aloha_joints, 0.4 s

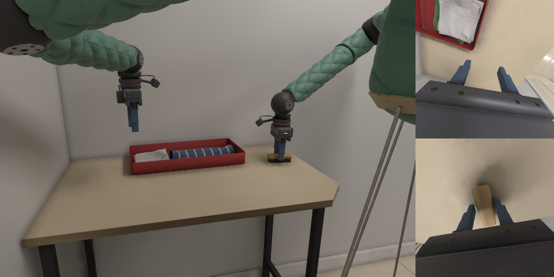R joints 78 48 -119 112 64 -59 19, 602 -234 28, 0 0 -100, 81 -58 0, 44. L joints 69 48 -82 96 74 -83 -61, 806 284 195, 1 0 -100, -95 31 -1, 61. Torso joints 865. Base. Camera -55 697 417, 73 -62 -28, -65 -76 0
[1.201, 0.846, -1.438, 1.673, 1.298, -1.440, -1.056, 0.55, 1.355, 0.846, -2.085, 1.963, 1.114, -1.021, 0.336, 0.40, 0.865, 0.000, 0.000, 0.000]

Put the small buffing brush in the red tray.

[1.201, 0.846, -1.438, 1.673, 1.299, -1.440, -1.056, 0.55, 1.344, 0.841, -2.085, 1.951, 1.108, -1.014, 0.334, 0.40, 0.865, 0.000, 0.000, 0.000]
